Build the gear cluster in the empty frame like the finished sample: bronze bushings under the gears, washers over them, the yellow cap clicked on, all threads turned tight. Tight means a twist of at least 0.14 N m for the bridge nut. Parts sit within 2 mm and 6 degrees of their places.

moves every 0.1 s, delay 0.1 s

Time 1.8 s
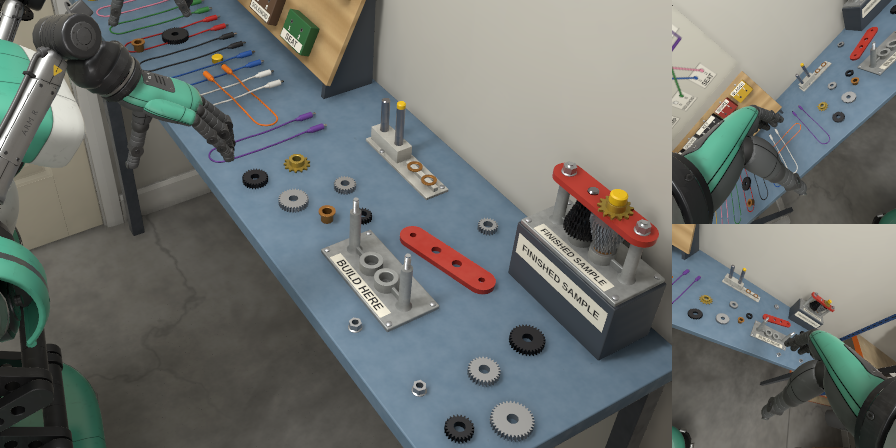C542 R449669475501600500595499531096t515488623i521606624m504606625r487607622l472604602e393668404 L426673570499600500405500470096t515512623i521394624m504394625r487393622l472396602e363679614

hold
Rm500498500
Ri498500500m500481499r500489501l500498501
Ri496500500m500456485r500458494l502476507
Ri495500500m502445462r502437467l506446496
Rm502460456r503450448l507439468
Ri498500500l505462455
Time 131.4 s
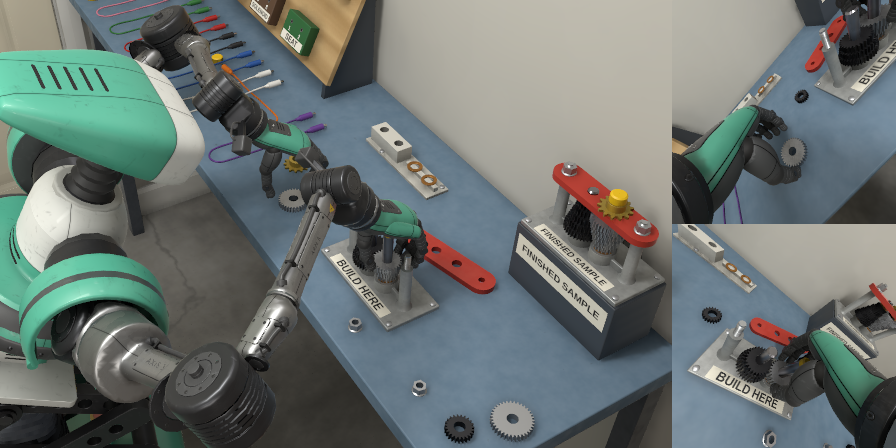C542 R520728487502600501587498550037t515519624i521571626m504571626r488565622l472567610e468692394 L483736536503600501403503477062t515492625i521414626m504414626r488414622l472412609e427706608

R499500500t500499500i500503500m500503500r500503500l500503500
Rt500498500i500503500m500503500r500504500l500504500
Rt500494500i500507500m500507500r500512500l500511500
Rt500496500m500506499r500512500l500512500
Ri500504500m500504499
hold
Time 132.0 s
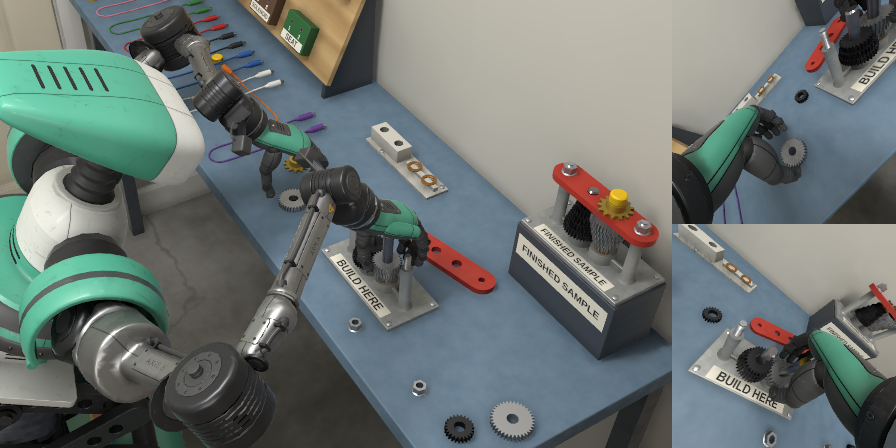C542 R520728487502600501587498550050t515514624i521579626m504579626r488577622l472579610e468692394 L483736536503600501403503477062t515492625i521414626m504414626r488414622l472412609e427706608

R500492500
R500479500m500499500
R500463500e500490506
R500451500e500487508
R502452494500503500500
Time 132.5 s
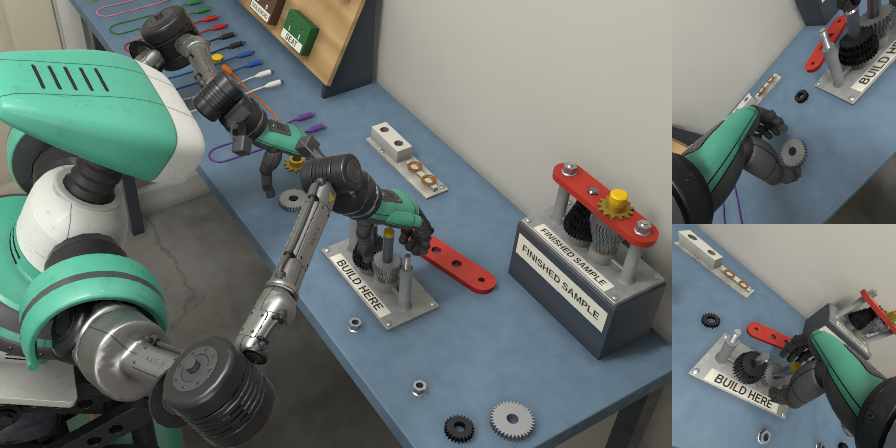C542 R520723487502600501587498550051t515514624i521580626m504580625r488580622l472582610e468690395 L483736536503600501403503477062t515492625i521414626m504414626r488414622l472412609e427706608

R505465483500508500500
R509482472500514500500
R512496465500517499500
R513504462499518499500
R512508461499519500500
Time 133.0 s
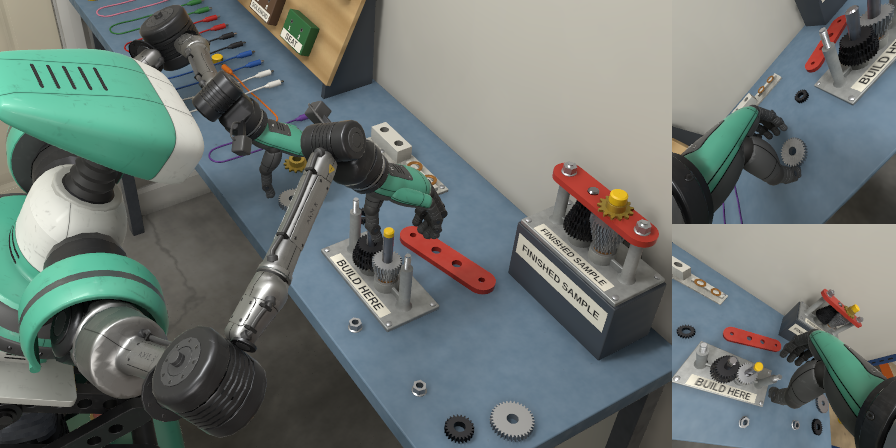C542 R524706477503600501594497535051t515513624i521580626m504579625r488580622l472582610e465687395 L483736536503600501403503477062t515492625i521414626m504414626r488414622l472412609e427706608

R512509462500519500500
R512511462500519500500e495514488
R513511462499519500500
R513513461499519500500
R513513462499519499500
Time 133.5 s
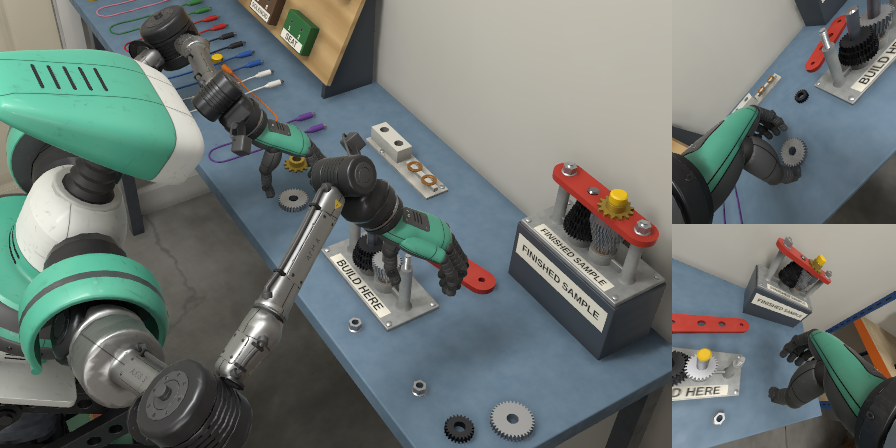C542 R530711458503600500600497502051t515513624i521580626m504579625r488580622l472582610e461693388 L483736536503600501403503477062t515492625i521414626m504414626r488414622l472412609e427706608

R512514462499519499500
R512515462499519500500
R512518461500519500500
R513520462500518500500
R513522462499518500500
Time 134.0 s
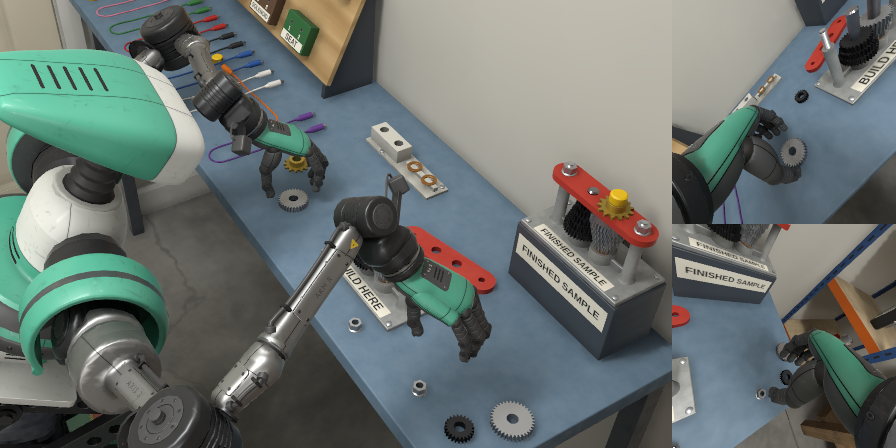C542 R537719438503600499595497469051t515513624i521580626m504579625r488580622l472582610e459699384 L483736536503600501403503477062t515492625i521414626m504414626r488414622l472412609e427706608

R512524465499517500500
R510527469499515499500
R507526477500511499500
R503521487500507500500
R501513495
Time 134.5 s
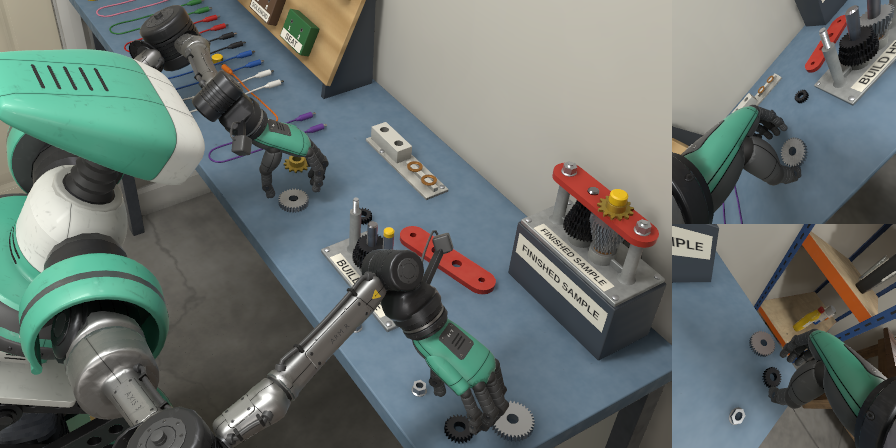C542 R542731421503600498583496444051t515513624i521580626m504579625r488580622l472582610e457705381 L483736536503600501403503477062t515492625i521414626m504414626r488414622l472412609e427706608

hold
hold
hold
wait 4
R498508500t500501500i500499500
R496515501
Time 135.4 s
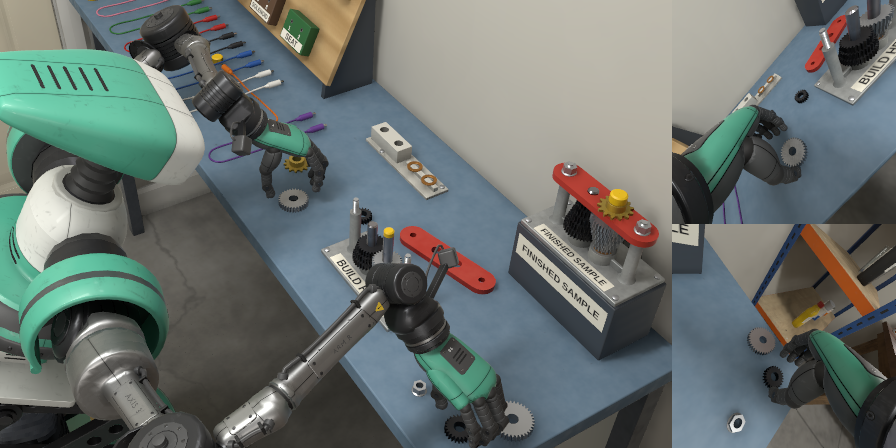C542 R543735420503600498582497442051t515513624i521580626m504579625r488580622l472582610e457706381 L483736536503600501403503477062t515492625i521414626m504414626r488414622l472412609e427706608

R497518500
R499513500
R499508500
hold
Rt501500500
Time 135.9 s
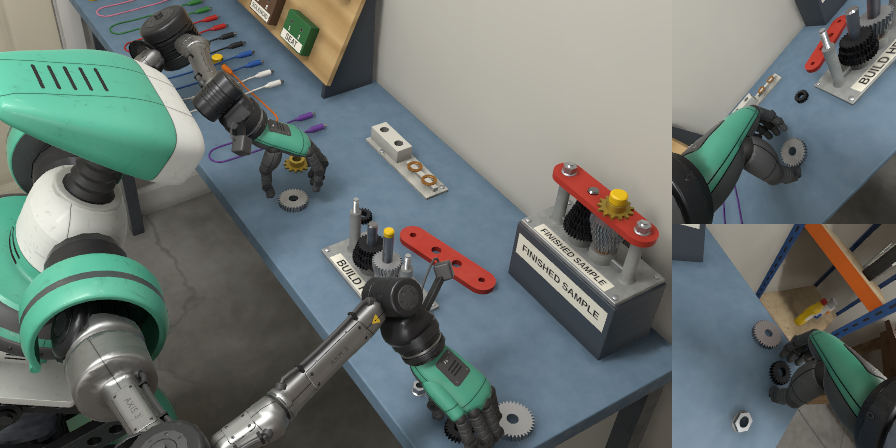C542 R542741420503600498582496442050t514515624i521579626m504579625r488580622l472582610e456708380 L483736536503600501403503477062t515492625i521414626m504414626r488414622l472412609e427706608

hold
hold
R500501500t500505500i500494500m500495500r500494500l500496500
R500500500t500511500i500488500m500489500r500489500l500491500
Rt500512500i500487500m500488500r500488500l500490500
R500500500t500510500i500494500m500495500r500495500l500490499
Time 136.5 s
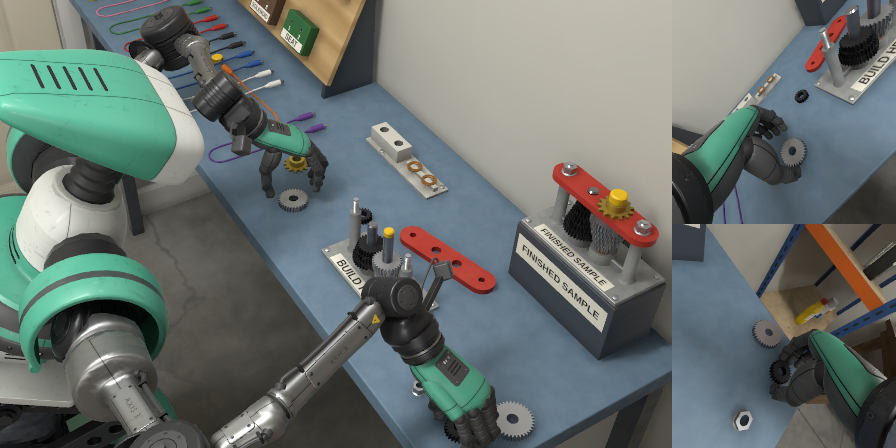C542 R542741420503600498582497442041t515518624i521573626m504574625r488575622l472578610e456708380 L483736536503600501403503477062t515492625i521414626m504414626r488414622l472412609e427706608

Rt500499500m500498500r500495500l500496500
R500500500t501503499i500496499r500494500l500494500
Rt501507498i500493498m500498499r500495500
Rt501511498i500493498m500498499
Rt501511498
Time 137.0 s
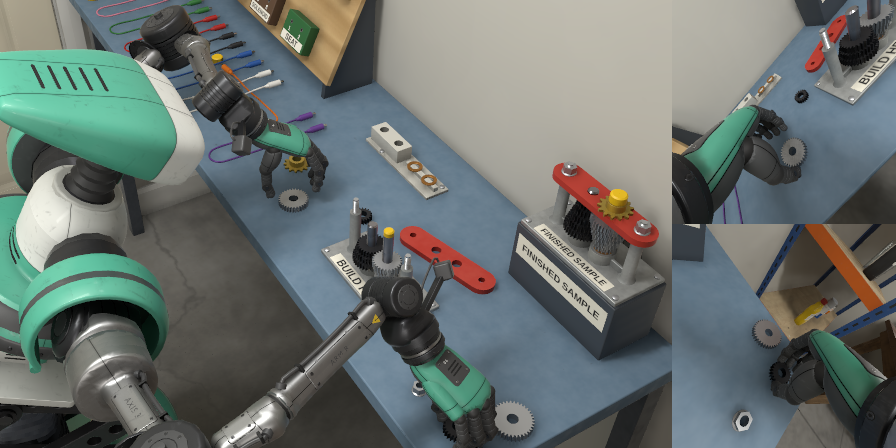C542 R542741420503600498582497442030t515523624i521567626m504569625r488563622l472565609e456708380 L483736536503600501403503477062t515492625i521414626m504414626r488414622l472412609e427706608

Rt501512497i499493498m500497499r500498500l501498500
Ri499492498m501496499
Rt501511498
hold
hold
R498486504500498500500
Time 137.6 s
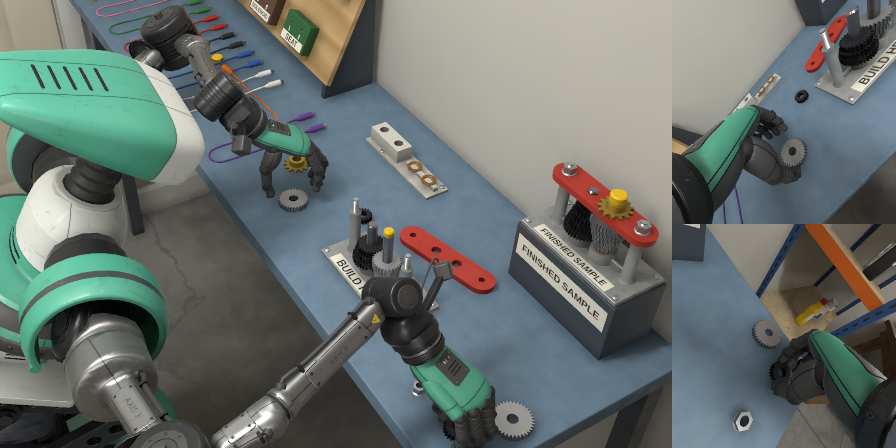C542 R542741420503600498582497442029t515524624i521568626m504568625r488561622l473563609e456708380 L483736536503600501403503477062t515492625i521414626m504414626r488414622l472412609e427706608

R496473510500496500500
R492463522500490499500e504489505
R488462532500485499500e505489506
R486466538500482500500
R486470540500481500500
